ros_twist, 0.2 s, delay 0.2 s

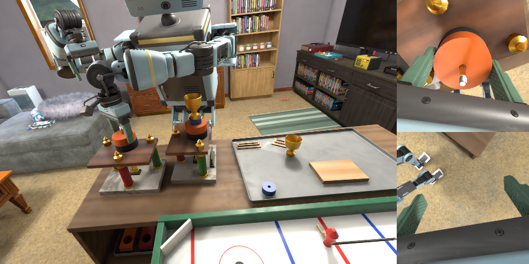R 361 -266 1140, 12 23 -97, 88 -47 0, 110. L 576 -43 981, 0 0 -100, -42 -91 0, 73. Base. Camera 1039 363 1301, -82 -25 -52, -23 97 -10

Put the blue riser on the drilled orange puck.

right_twist: {linear: {x: 0.000, y: 0.000, z: 0.000}, angular: {x: 0.00, y: 0.00, z: 0.00}}
right_gripper: {position: 0.110}
left_twist: {linear: {x: 0.001, y: 0.000, z: 0.009}, angular: {x: 0.00, y: 0.00, z: 0.00}}
left_gripper: {position: 0.086}
cmd_vel: {linear: {x: 0.000, y: 0.000}, angular: {z: 0.00}}
